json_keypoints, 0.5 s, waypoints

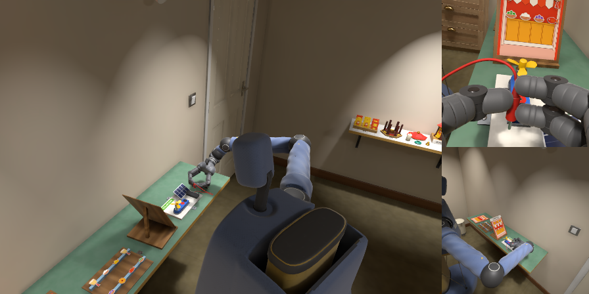R 706 -262 900, -27 90 -34, 94 32 11, 1, tips 0 -14 159, 15 8 161, -15 11 160. Base. Camera -394 632 1950, 62 -61 -49, -67 -74 7
{"arm": {"points": [738.4, -370.1, 940.7, 696.0, -265.3, 899.2, 715.7, -258.5, 901.5], "thumb": [0.0, -13.8, 158.9], "index": [15.2, 8.4, 160.7], "middle": [-15.2, 10.9, 160.4]}, "base": [0.0, 0.0, 0.000]}

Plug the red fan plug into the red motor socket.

{"arm": {"points": [681.3, -348.4, 906.1, 687.0, -229.0, 891.9, 706.7, -231.3, 894.4], "thumb": [0.0, 2.2, 148.9], "index": [15.2, -4.6, 152.7], "middle": [-15.2, -2.1, 153.4]}}
